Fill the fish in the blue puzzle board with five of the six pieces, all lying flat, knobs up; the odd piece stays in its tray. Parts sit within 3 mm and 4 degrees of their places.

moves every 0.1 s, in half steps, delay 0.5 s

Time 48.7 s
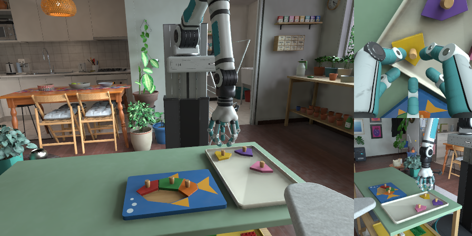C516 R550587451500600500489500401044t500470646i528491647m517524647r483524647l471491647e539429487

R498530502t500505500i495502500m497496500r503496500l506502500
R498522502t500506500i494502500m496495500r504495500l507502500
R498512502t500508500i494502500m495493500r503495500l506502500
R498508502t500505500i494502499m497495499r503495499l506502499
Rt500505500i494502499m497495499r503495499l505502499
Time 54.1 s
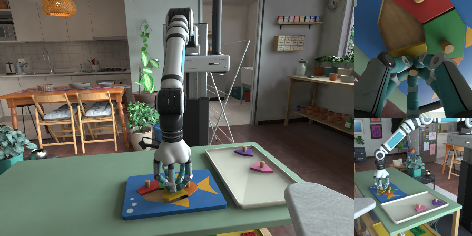C516 R500595388500600500597500523010t500487645i513496645m508511645r492511645l488496645e508473470

R500506502
R502504502
R504502502500498500500
hold
hold
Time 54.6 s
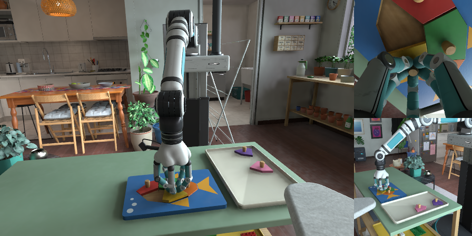C516 R500597387500600500597500522010t500487645i513496645m508511645r492511645l488496645e508475470

hold
R500500502t500505497i492503495m496493495r504494496l508502495
Rt500499500i499500500m500499500r500499500l501500500
R500500502i501500500m500501500r500501500l499500500
Rm500501500r500501500
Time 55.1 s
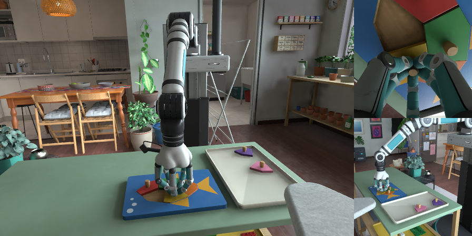C516 R500598387500600500597500523010t500487645i513496645m508511645r492511645l488496645e509476470

Rt500500499i500500499m500501499r500501499l499500499
Rt500499499i501500499m501501499r499501499
Rt500495500i505498500m503504500r497504500l495498500
R498494502t500490501i510497501m506508501r494508501l491497501
R498480504t500488501i512496501m507510501r492511502l488496501
R500464504500502500500t500490501m506508501l490497501
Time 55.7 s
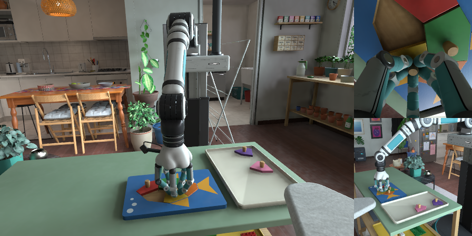C516 R501599387500600500597500523014t500485646i515495646m509512646r491512645l486496646e509477470

R509446511500508500500
R519438522500514500500
R539440542500520500500m501501500
R559454560500524500500i501500500
R575472572500524500500
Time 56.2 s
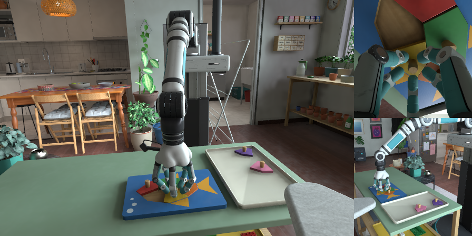C516 R501595388500600500597500523038t500472646i526492646m516522646r484522646l475492646e509473470

R580490579502526500500
R580498581502526500500
R580498579502526500500
R580498579500528498500
R580498581500528498500
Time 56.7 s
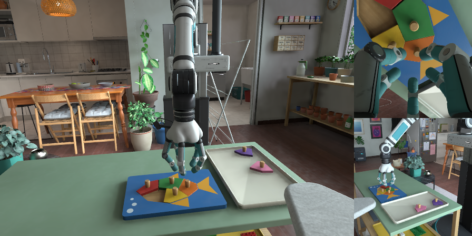C516 R515582401500600499600500502043t500470647i528491646m518524646r482524647l472491647e515450474

R580498581502526500500
R580498579502526500500
R578498580500526498500
R578498582500526498500
R578498582502528500500
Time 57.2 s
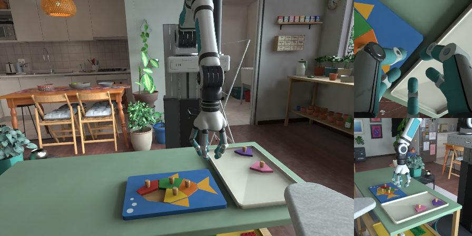C516 R537582423500600500597500477044t500470647i528491646m518524646r482524647l472491647e527437480

R577498578502528500500
R573500572500524498500
R564502567500522498500
R553508554502518498500
R539514542502514500500
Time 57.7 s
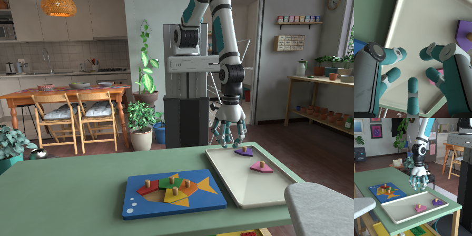C516 R556582442500600500590500456044t500470647i528491646m518524646r482524647l472491647e541430487

R523518528500508500500
R512516515
R503508506
hold
hold
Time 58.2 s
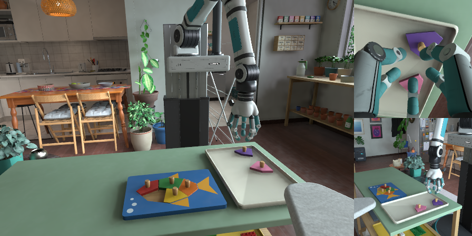C516 R572585457500600500580500440044t500470647i528491646m518524646r482524647l472491647e553428493

R498516502t500502500i499500500m499499500r501499500l502500500
R498532502t500505500i496501500m497497500r503496500l505501500
R498540502t500505500
R498536500t500505500i495502500m497496500r503496500l505502500
R498530500t500505500i496501500m498496500r503496500l505502500
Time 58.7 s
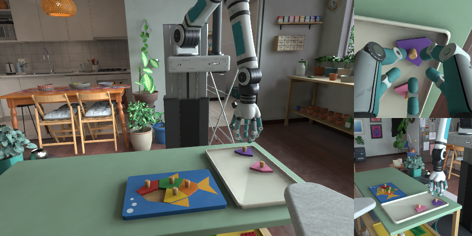C516 R574587459500600500579500439043t500470647i528491646m518524646r482524647l472491647e554430493

R498522502t500506500i495502500m497495500r504495500l506502500
R498512502t500506500i493502500m495494500r505493500l505502500
R498506502t500505500i490503500m494492500r503496500l505502500
Rt500505500i495501500m497496500r503495500l505502500
Rt500505500i495502500m497496500r503496500l505502500
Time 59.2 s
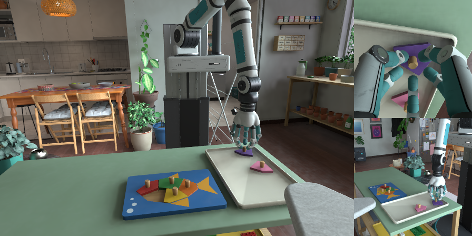C516 R574596459500600500579500439032t500477647i523493646m514520646r486520647l478493647e557438489

Rt500503499i496501498m498497498r503496498l505501498
Rt500507496i490503494m494491494r506491494l510503494
Rt500511493i485505490m490486490r510486490l516505490
Ri486505492m491488491r509488491l514505491
Rt500508496i490504495m493490494r507491494l511504494
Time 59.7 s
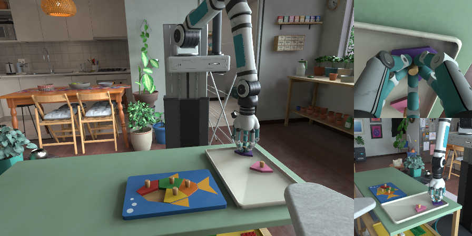C516 R574599459500600500579500439014t500485647i515495647m509513647r491512647l485496647e557440489

R498490502
R498480502i490504494
R498466500m493490493
R498456500
R498458502
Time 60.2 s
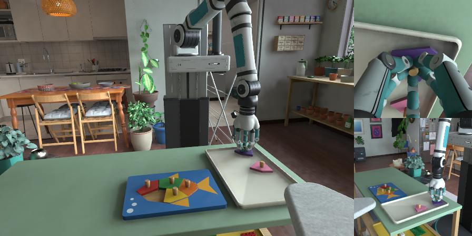C516 R574599459500600500579500439011t500487646i513496646m508511646r492511646l487496646e557440489

R498466502
R500480500
hold
R498498502
hold
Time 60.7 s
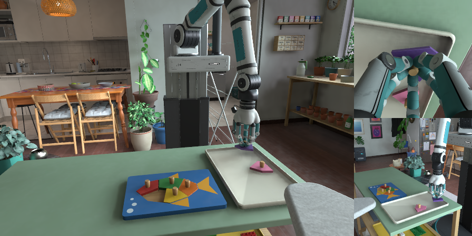C516 R574590459500600500579500439011t500487646i513496646m508511646r492511646l487496646e555433492

R496498500
R485496490
R469492479500498500500
R452490463500496500500
R438488453500496500500
R425488444500496500500
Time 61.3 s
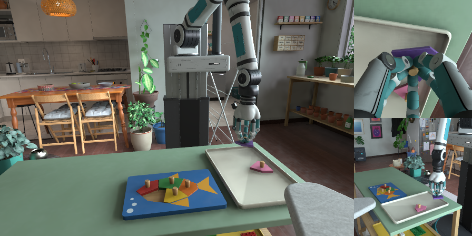C516 R573588459500600500579500439011t500487646i513496646m508511646r492511646l487496646e555431493

R419486439500496500500
R416488435500496500500
R416492435500496500500
R416494435498496500500t500508495
R414496435498496500500m492490493
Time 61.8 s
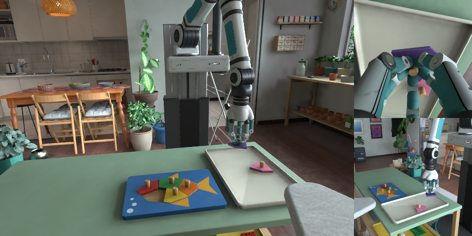C516 R561586449500600500581500441011t500487646i513496646m508511646r492511646l487496646e545431488

R414498437500496500500
R416498437500496502500
R416498435498496502500
R416498435i489504494r508490493l511504493
R416498435500498500500i490503494m493490493r507491493
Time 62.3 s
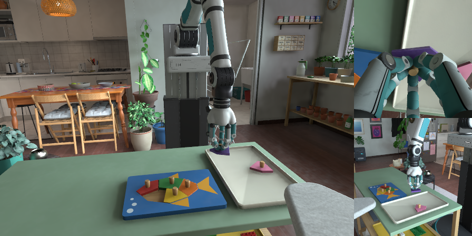C516 R539584431501600500583500444011t500487646i513496646m508511646r492511646l487496646e530434482

R416498435500496500500
R416498435l510504494
R416498437498496500500
R421498441
R427500446498498500500
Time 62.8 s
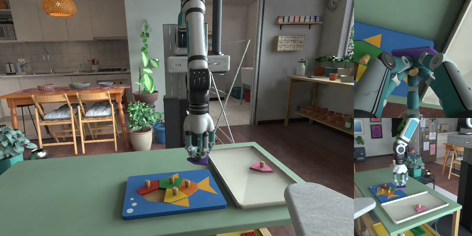C516 R516584413500600501585500447011t500487646i513496646m508511646r492511646l487496646e517442477

R436506451498496502500
R445512458
R456522469500498500500
R469530477500498500500
R480532486498498500500
